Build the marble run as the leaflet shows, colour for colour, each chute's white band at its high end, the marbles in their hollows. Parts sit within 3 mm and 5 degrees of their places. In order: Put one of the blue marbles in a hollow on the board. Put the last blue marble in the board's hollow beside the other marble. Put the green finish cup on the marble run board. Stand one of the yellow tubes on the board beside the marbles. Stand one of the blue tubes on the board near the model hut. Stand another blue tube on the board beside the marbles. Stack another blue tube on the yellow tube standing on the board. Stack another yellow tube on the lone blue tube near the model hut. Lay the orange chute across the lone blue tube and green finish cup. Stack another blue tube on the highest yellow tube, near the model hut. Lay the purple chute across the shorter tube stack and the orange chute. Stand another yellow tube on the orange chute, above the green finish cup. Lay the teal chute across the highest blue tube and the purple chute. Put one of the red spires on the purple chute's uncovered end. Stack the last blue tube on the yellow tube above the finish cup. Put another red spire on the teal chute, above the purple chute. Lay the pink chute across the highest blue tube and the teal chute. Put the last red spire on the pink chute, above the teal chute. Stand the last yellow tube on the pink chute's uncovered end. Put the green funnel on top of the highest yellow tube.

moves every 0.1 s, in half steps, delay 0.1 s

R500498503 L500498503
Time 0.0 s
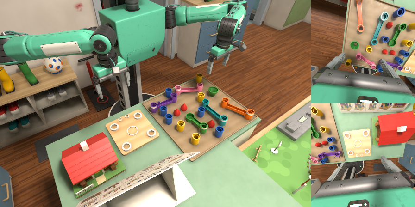C546 R453627395500600500420500440110e362588408 L572645453500600500420500440110e612602537

B499498495
B495494484
B490488468
B486482453
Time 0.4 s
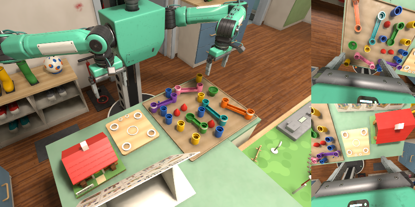C546 R444627395500600500417500444110e353588413 L566645448499600500417499444110e609602530

B483478441
B480476433
B478475430
B478475430
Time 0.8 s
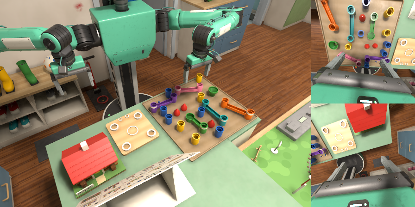C546 R403628401500600500408500461110e319588435 L533645430500600500408500461110e592602502

B481476435
B484480444
B487484457
B492490473
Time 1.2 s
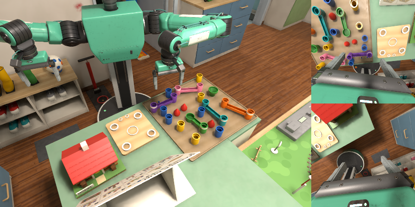C546 R370628412501600500403501476110e293588460 L503644420500600500403500477110e573602481

B497496489
hold
hold
hold
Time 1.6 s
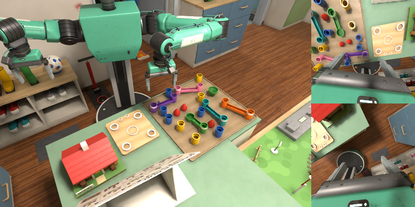C546 R367627414500600500402500478110e290588463 L500645419500600500402500478110e570602479

hold
hold
hold
hold
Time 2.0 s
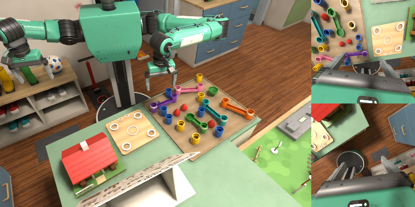C546 R367627414500600500402500478110e290588463 L500644419500600500402500478110e570602479

hold
hold
L501500504
L497510512
L490524523500496500500
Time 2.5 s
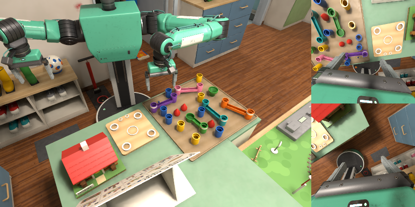C546 R367627414500600500402500478110e290588463 L500645419500600500402500478110e571602479

L482548536500490500500
L478566547500486500460
L475578554500484500460
L477578555500482500460
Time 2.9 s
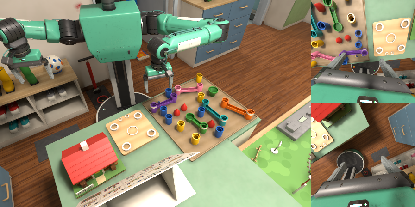C546 R367627414500600500402500478110e290588463 L496656427500600500404500471085e572608480

L475580556500480500460e503528500
L474578552500482500475
L478570547500486500500
L482558539498490501500
